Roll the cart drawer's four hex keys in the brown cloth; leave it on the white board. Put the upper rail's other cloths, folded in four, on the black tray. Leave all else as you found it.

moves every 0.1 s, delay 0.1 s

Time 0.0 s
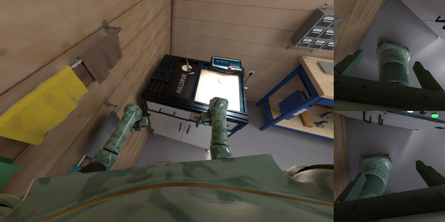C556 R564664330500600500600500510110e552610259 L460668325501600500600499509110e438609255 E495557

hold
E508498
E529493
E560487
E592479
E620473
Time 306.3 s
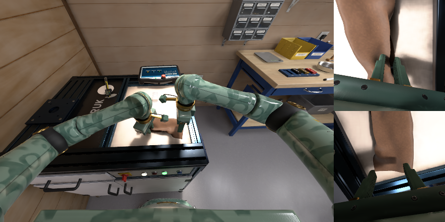C548 R516608325495600500503500600059e586563300 L481619325506599515461517410018e411579290 E500549

L500502501499500500503
L500502501498500500506
L501503501498500501500
R500500500 L501503501498500501504
L501503502498500501500
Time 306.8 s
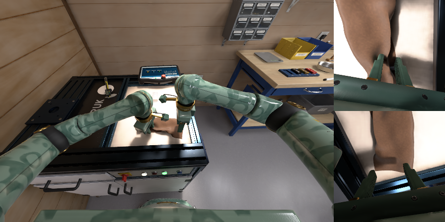C548 R516608325495600500503500600059e586563300 L481619325505599513460514409028e412579291 E500549

L501503502498500501503
hold
L500502501499500500503
L501502502499500500500
L501502502499500500504
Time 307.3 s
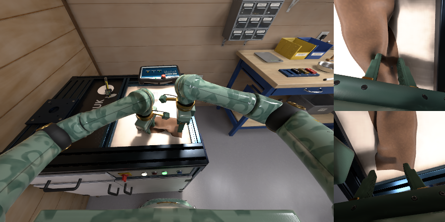C548 R516608325495600500503500600059e586563300 L482619326504599510460510409034e414578292 E500549

L501502502499500500500
L501502502499500501500
hold
hold
L500502500
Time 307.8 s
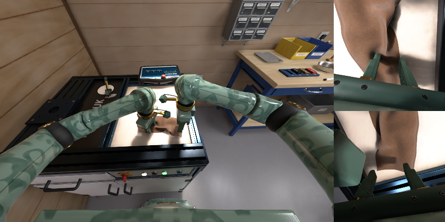C548 R516608325495600500503500600059e586563300 L482619327503600508460508409038e415577293 E500549

hold
L500502500500500499503
L500502501
L500502501500500500503
L500502502
L501502502500500500504
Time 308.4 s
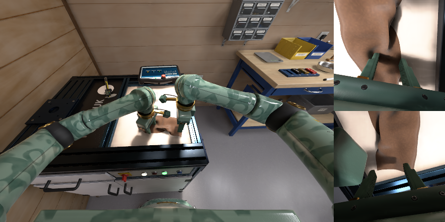C548 R516608325495600500503500600059e586563300 L482619327503600507460508409044e415577294 E500549

hold
L501502501500500500503
L501502502
L501502502500500500500
hold
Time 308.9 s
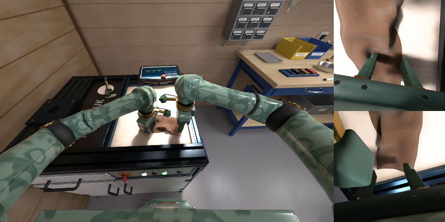C548 R516608325495600500503500600059e586563300 L483619328503600507460507409051e416577294 E500549

hold
hold
hold
hold
hold
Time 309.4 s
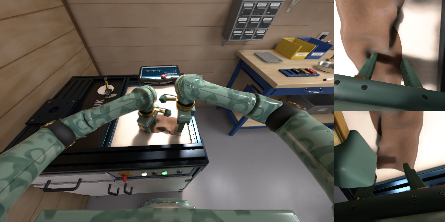C548 R516608325495600500503500600059e586563300 L483619329503600506460507409051e416576294 E500549

hold
hold
hold
hold
hold
hold
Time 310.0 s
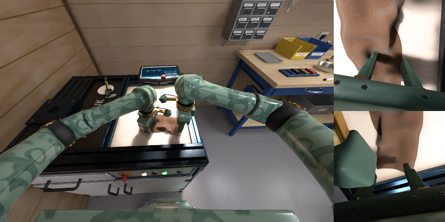C548 R516608325495600500503500600059e586563300 L483619329503600506460507409051e416576294 E500549

hold
hold
hold
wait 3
L500497499500500500497e501501499
L500492499499500500500e501498502
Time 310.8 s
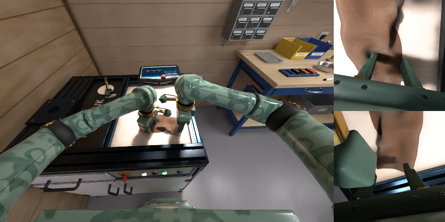C548 R516608325495600500503500600059e586563300 L483619329503600506460507409051e416576294 E500549

L500489499
L499488499499500500507
L495488501498496501500
L492489504498493501509
L491489505498491501500
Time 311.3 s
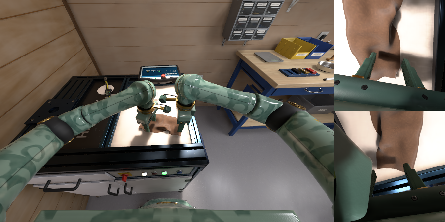C548 R516608325495600500503500600059e586563300 L482614328502600505461505408055e416573296 E500549

L490489504498491501505
L490490504498491500500
L490491504498491500504
L488494504498490501500
L484498504499489501504
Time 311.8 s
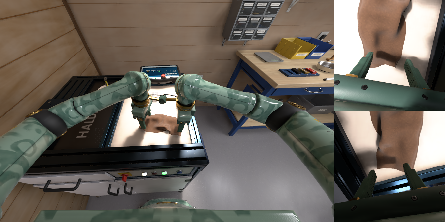C548 R516608325495600500503500600059e586563300 L476608331500600501479501402068e413567298 E500549

L483499505500489500500
L484499504501490499500
L490500502500494500500
hold
hold
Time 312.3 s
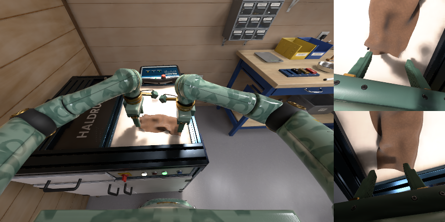C548 R516608325495600500503500600059e586563300 L469608333500600500496500400072e407564296 E500549

L501499500
R500500499500500500491 L501499499501500500486
R499501498 L505501496500500499500
R497502496500500500483 L510503492500499498486
R496503496 L513503490500500498500
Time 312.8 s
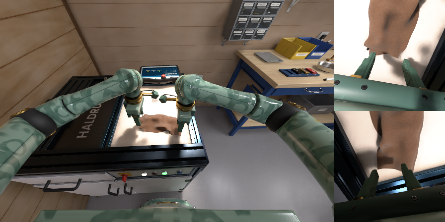C548 R516609324495600500503500600050e586563300 L470608333500600500497500400058e407565296 E500549

R497504496500500500490 L513503490500500498486e505509498
R497504496 L512504490500500497500e505509498
R496504495500500500490 L512504490500500498490e504507499
R497504496 L511505492500500499500e505506500
R498505497500500500490 L510506494500500499490
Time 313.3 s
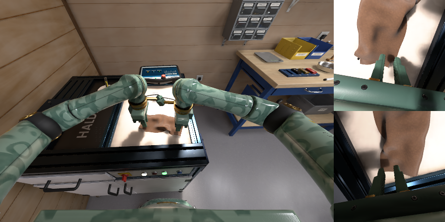C548 R514611322495600500503500600020e585565300 L476610328505600500497500400020e410568296 E500549

R498506497 L510507495
R497506497500500500490 L510507495500500500490
R497506497 L509507495
R498507497 L508507495
R499507498 L505507497
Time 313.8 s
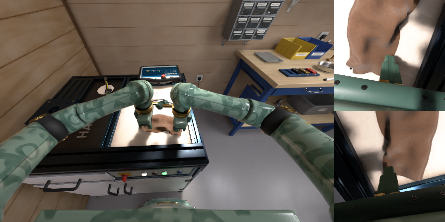C548 R512614321495600500503500600000e584567299 L482614325505600500497500400000e413571296 E500549

R500507499 L502507498
R500507500 L500507499
R500507500 L500506500
R500507499 L500506500
R500507499 L500506500
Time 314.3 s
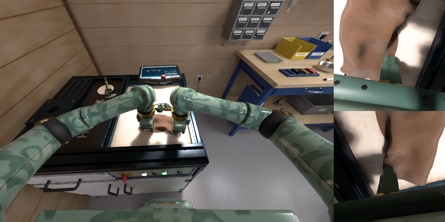C548 R512618320495600500503500600000e584569298 L483618324505600500497500400000e415574295 E500549

hold
hold
R500501500 L500501499
hold
hold
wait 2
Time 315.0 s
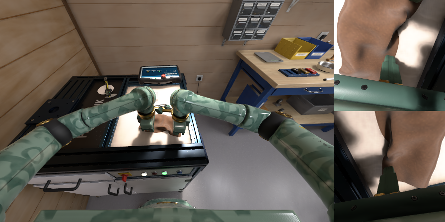C548 R512620321495600500503500600000e583571298 L483620324505600500497500400000e415575295 E500549

hold
hold
hold
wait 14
R500501498 L499501497
R500501496 L499501495
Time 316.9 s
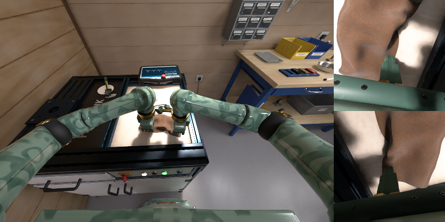C548 R512620320495600500503500600000e583571298 L483620324505600500497500400000e415575295 E500549

R500501495 L500501493
R500501495 L500501493
R501501495 L499501493
R501501495 L499501493
R500501495 L500501493
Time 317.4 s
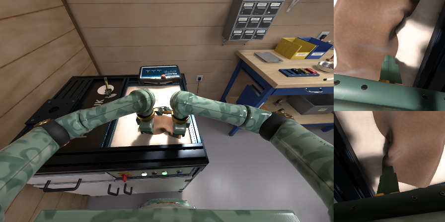C548 R512620318495600500503500600000e584571297 L483620321505600500497500400000e413575294 E500549

R500501496 L500501493
R501501496 L500501493
R501501495 L500501494
L500501496
hold
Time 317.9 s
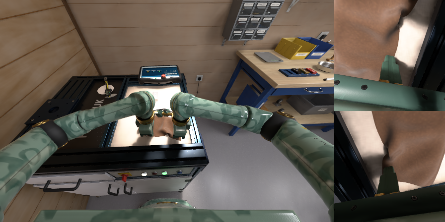C548 R512620316495600500503500600000e585571297 L483620318505600500497500400000e412575293 E500549

hold
hold
hold
hold
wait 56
R501501498 L499501496
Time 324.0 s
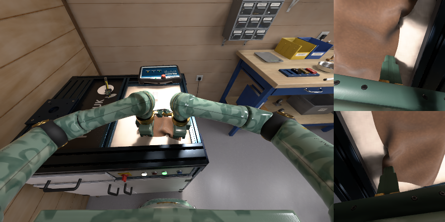C548 R512620316495600500503500600000e585571297 L483620318505600500497500400000e412575293 E500549

R501501496 L498501494
R501501495e502505496 L498501493
R501501495 L498501493
R501501495 L498501493
R501501495 L498501493
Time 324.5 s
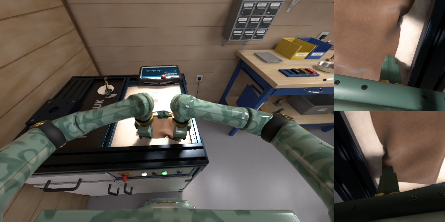C548 R513620315495600500503500600000e585572296 L482620316505600500497500400000e411575293 E500549

R501501495 L498501493
R501501495 L498501493
R501501495 L498501493
R501501496 L499501493
hold
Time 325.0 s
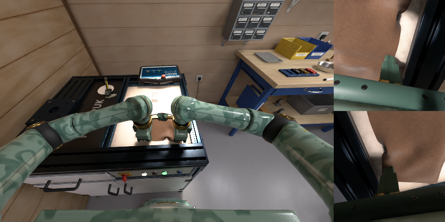C548 R513620312495600500503500600000e586572296 L481620312505600500497500400000e409575292 E500549

hold
hold
hold
R501495500500500500510 L499495500500500500510e500501500
R501489500500500500508 L499490500500500500508
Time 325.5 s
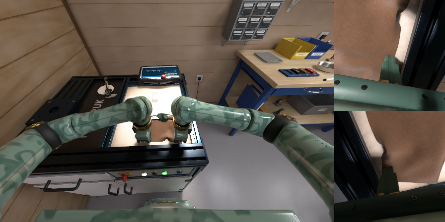C548 R513620312495600500503500600000e586572296 L481620312505600500497500400000e409575292 E500549

R500485501 L499487501
R500485502500500500508 L498486502500500500507
R500488506 L495489507
R501492511500500499507 L493492512500500501508
R502493513500500498500 L491493514500500502500
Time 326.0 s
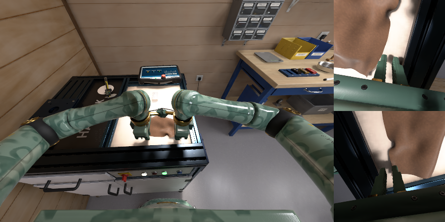C548 R513614313495600500503500600014e587567298 L479614313505600500497501400013e408571293 E500549

R502493513500500498508 L491492514500500502507
R502492513500500498500 L491492514500500502500
R501492512500500498507 L491493514500500502508
R502493512 L491493514500500502500
R502493513500500499506 L491493514500500502506
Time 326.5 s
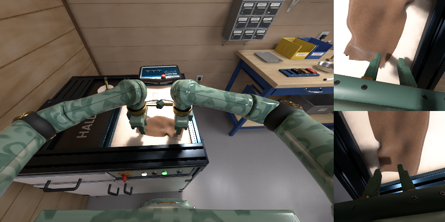C548 R514610320499600500503500600036e584562301 L475610321502600500497500400036e407567295 E500549

R502496514 L492496516
R502499516500500499506 L494498519500500500506
R503500517 L494499520
R503499515501500500500 L494500518e505504501
R502499509 L497500511
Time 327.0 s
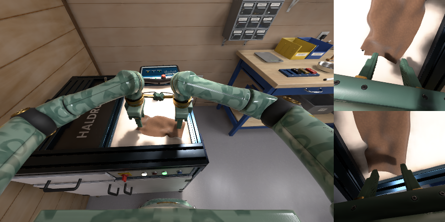C548 R516608329500600499503501600048e582560302 L470608331500600499497499400048e408564296 E500549

hold
hold
hold
hold
R500504501500500500503 L501504501500500500497
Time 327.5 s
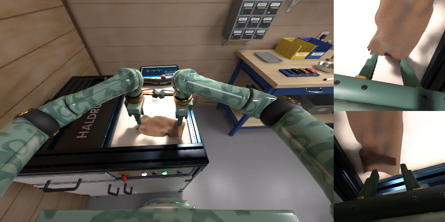C548 R516608331500600500503500600048e582560302 L470608334500600500497500400048e409565297 E500549

R499508503500500500504e497510497 L502508502500500500494
R499510503 L502509502
R499510503 L502509502
R499509503 L503509502
R499509503 L503509502
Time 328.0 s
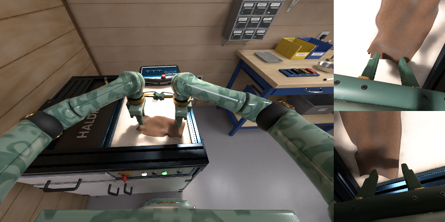C548 R516612333500600500503500600052e581564301 L471612335500600500497500400042e410568296 E500549

R500508502 L502508502
R500506500500500500503 L500506501501500500497
R500506499 L500505499
R500506499 L500505499500500500500
R500506500 L500506500
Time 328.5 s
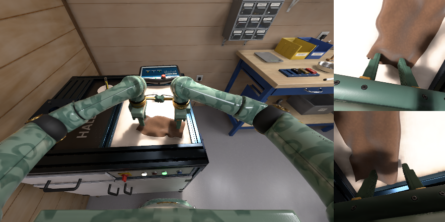C548 R516617334500600499503501600055e580567300 L471616336500600500497500400039e412571295 E500549

R500505500 L500505500
R500503500 L500503499
hold
hold
hold
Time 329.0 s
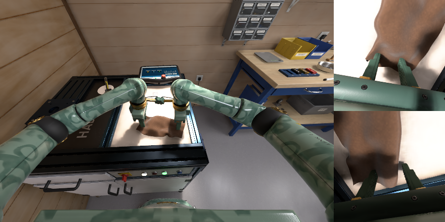C548 R516619334500600499503501600055e579568300 L471618336500600500497500400039e412572295 E500549

hold
R500501499 L500501500
R500502499 L500502500
R500502499 L500503499
R500502500 L500503499
hold
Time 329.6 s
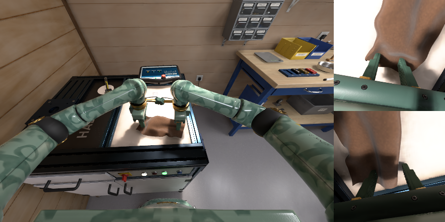C548 R516620334500600499503500600055e579569300 L471619336500600500497500400039e412572295 E500549

hold
R500500500
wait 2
R500499499500500500493 L500502500501500500500
R500499498500500500487 L500502500503500500497
L500502500504500500500
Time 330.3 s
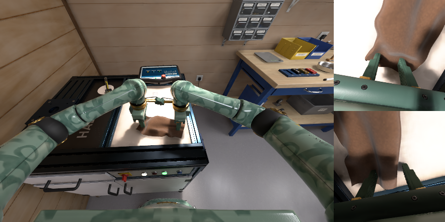C548 R515620334500600499503501600053e579569300 L471619336500600501497501400039e412573294 E500549

R500500498500500500495 L501501500504500500496
L501501501503500500500
R500500500500500500494 L500501502502500500495
L500501502
R500499501500500500495 L500501502500500500496
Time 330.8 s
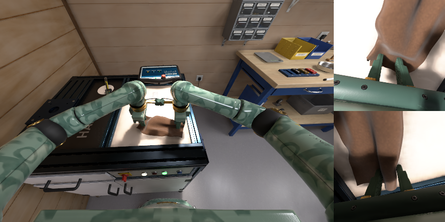C548 R515620333500600500503500600031e579569300 L471619337500600508497508400027e411574293 E500549

L500501503
R500500500501500500494 L500501503501500500495
R500500500 L500501503
R500500500500500500495 L500500502501500500495
L501500503
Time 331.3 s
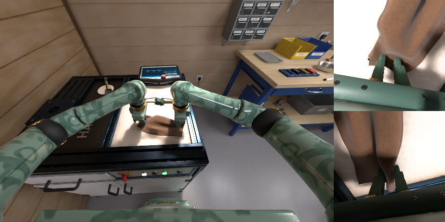C548 R515620333500600500503500600020e580569300 L471619338500600508497508400018e411574294 E500549

R500500500500500500495 L501500503500500500496
L500500502499500500500
R500500500500500500497 L500500501499500500497
L500500502499500500500
L500500502499500500495
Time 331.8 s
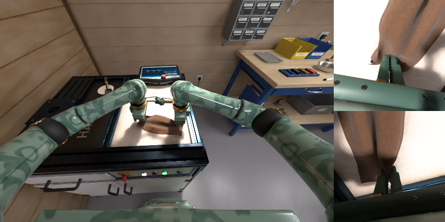C548 R515620333500600500503500600007e580569300 L472619339500600507497507400004e412573294 E500549

R501501501 L500500502499500500500
L500500502499500500500
hold
hold
hold
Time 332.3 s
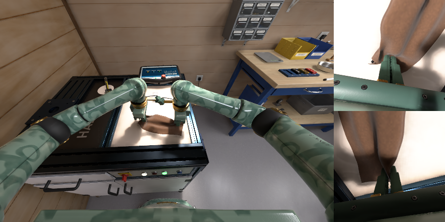C548 R515620334500600500503500600006e580569300 L472619340500600505497505400001e413573295 E500549

hold
L500499500498500500510
L500499499497500500512
L500499499497500500500
L500498499497500500511
L500495499
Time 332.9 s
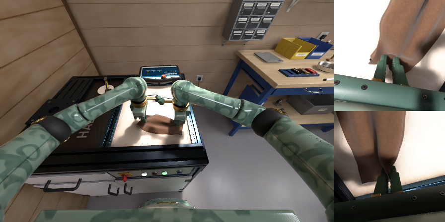C548 R515620334500600500503500600007e580569300 L472619340500600502497502400013e414572296 E500549

L501491500499500500511
L501490500
L501491500500500500514
L500494501
L501498502500500500514
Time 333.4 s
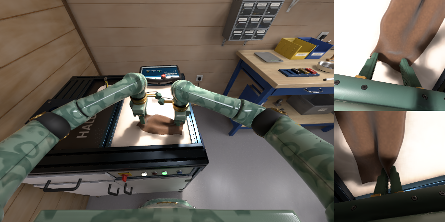C548 R516620334500600500503500600006e580569300 L472615340500600500497500400049e414569297 E500549

hold
L501499501500500500514
L501499502
hold
L500500501
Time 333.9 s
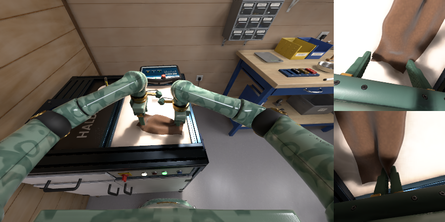C548 R516620334500600500503500600006e580569300 L472614341500600500497500400077e415569298 E500549

hold
hold
hold
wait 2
L500502501
L501505503
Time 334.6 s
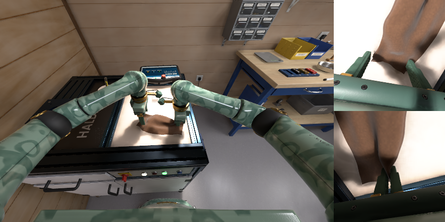C548 R516620334500600500503500600006e580569300 L472614341500600500497500400077e415569298 E500549

L501506504
L501505503
L501504502e504506498
L500505501
L500506500
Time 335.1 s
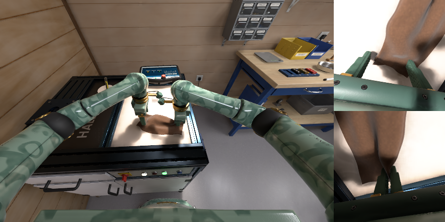C548 R516620334500600500503500600006e580569300 L473617343500600500497500400077e417571297 E500549

L500505499
hold
hold
L500500500
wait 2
L500500499500500500492
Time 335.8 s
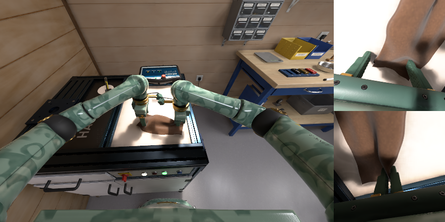C548 R516620334500600500503500600006e580569300 L473620343500600500497500400077e417572297 E500549

L500500499500500500485
L500500499
L500500499500500501493
L500500498
hold
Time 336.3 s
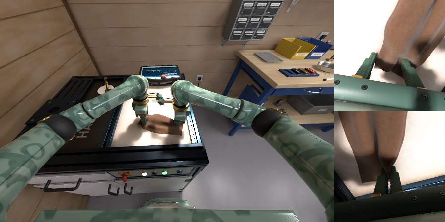C548 R516620334500600500503500600006e580569300 L473620343500600500497500400055e417572297 E500549

hold
hold
hold
L500500499500500500497
L500500499500500500509
L500499500500500500497
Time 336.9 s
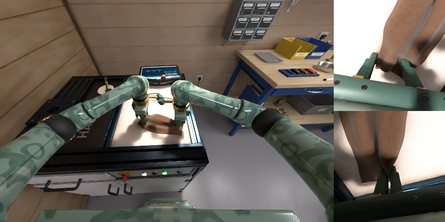C548 R516620334500600500503500600006e580569300 L473620342500600500497500400052e417572297 E500549

L500499500
hold
hold
L500500500501500500497
hold
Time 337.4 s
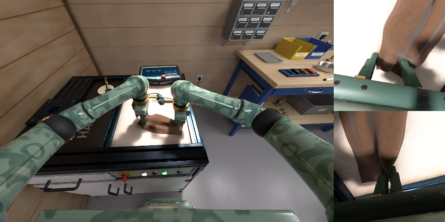C548 R516620334500600500503500600006e580569300 L473620342500600500497500400049e417572297 E500549

L500500499500500500497
hold
hold
hold
L500500500500500500497
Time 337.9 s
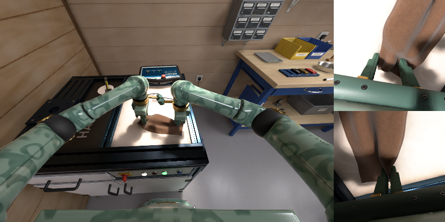C548 R516620334500600500503500600006e580569300 L473620342500600500497500400043e417572297 E500549

L500500500500500500496
hold
hold
L500499499500500500497
L500499499500500500496
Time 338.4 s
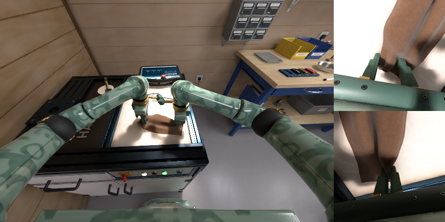C548 R516620334500600500503500600006e580569300 L473620342500600500497500400040e417573297 E500549

hold
L500500500500500500497
hold
hold
L500500500500500500497
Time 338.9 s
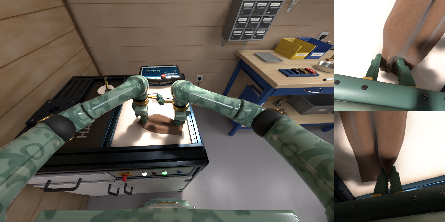C548 R516620334500600500503500600006e580569300 L473620342500600500497500400033e417572297 E500549

hold
hold
hold
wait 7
L500500499500500500495
L500500498
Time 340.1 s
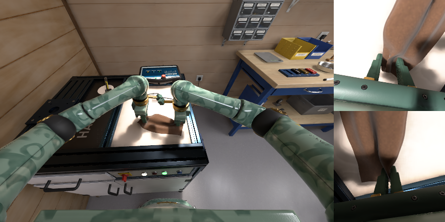C548 R516620334500600500503500600006e580569300 L473620342500600500497500400030e417572297 E500549

L500500497500500500494
L500500497500500500494
hold
L500500498500500500494
hold
